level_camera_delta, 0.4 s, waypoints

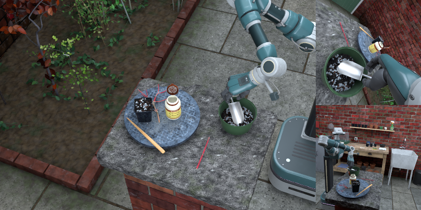R 198 1320 1084, -15 96 25, -98 -10 -19, 27, tips 15 26 124, 23 68 126, 6 68 125, -10 41 63, -21 39 58. Camera 1416, -6 78 63, 100 7 0

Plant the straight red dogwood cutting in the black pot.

R502484497500500500501t500500500i500500500m500501500r500500503l500500501
